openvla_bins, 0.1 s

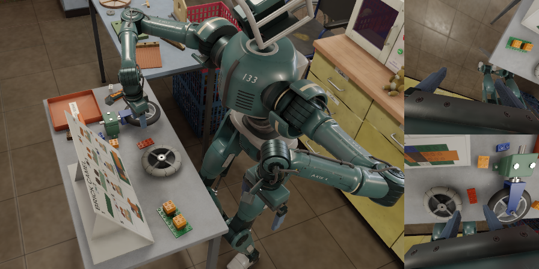R -230 -52 1424, 4 66 75, -57 -60 56, 51. L 152 195 1015, -5 70 71, -57 -60 55, 110. Base. Camera 1129, 5 -70 -71

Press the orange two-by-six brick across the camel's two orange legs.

120 117 142 129 127 130 118 128 128 128 128 128 128 255 128 128 128
